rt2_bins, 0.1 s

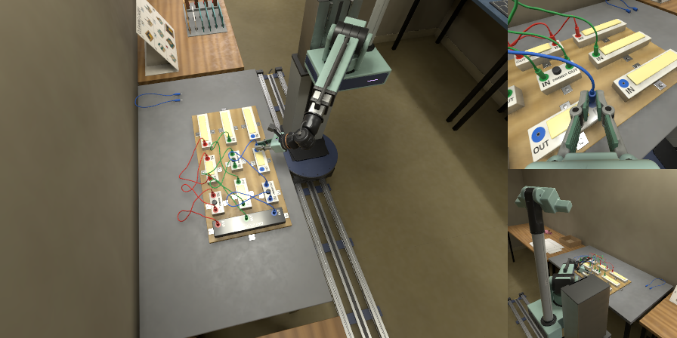R 345 -475 73, -42 -72 -55, -86 51 0, 12. Base. Camera 1062 -665 1096, -50 12 -86, 22 98 0

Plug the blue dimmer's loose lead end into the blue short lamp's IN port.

0 128 128 125 128 128 128 254 128 128 128
